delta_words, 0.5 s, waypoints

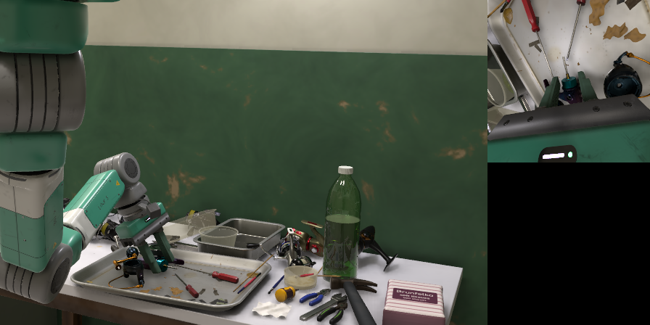R -167 456 1307, 42 90 8, -56 32 -77, 36. Camera 1236, 1 17 99, 100 -3 0

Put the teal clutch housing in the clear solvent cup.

R near 1 close 36
